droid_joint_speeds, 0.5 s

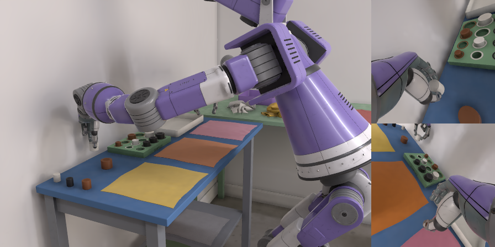R joints 65 76 -45 130 66 -57 20, 433 -221 123, 0 0 -100, 84 54 0, 50, tips 15 15 124, 23 79 125, 6 79 125, -10 40 66. L joints 91 33 -56 59 77 -59 -25, 675 202 76, 0 0 -100, -77 63 0, 27, tips 15 -25 124, 24 -66 126, 6 -68 125, -10 -42 56. Torso joints 413. Base. Camera -226 1071 484, 49 -83 -27, -86 -50 -2

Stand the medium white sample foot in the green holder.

[0.00, 0.00, 0.00, 0.00, 0.00, 0.00, 0.00, 0.48, 0.000, 0.000, 0.000, 0.000, 0.000, 0.000, 0.000, 0.000, 0.000, 0.000, 0.000, 0.000, 0.03, -0.13, -0.17, 0.36, -0.26, 0.00, 0.56, 0.87, -0.002, -0.003, 0.000, 0.000, 0.000, 0.000, 0.000, 0.000, 0.000, 0.000, -0.002, 0.000, -0.002, 0.000, 0.000, 0.000]
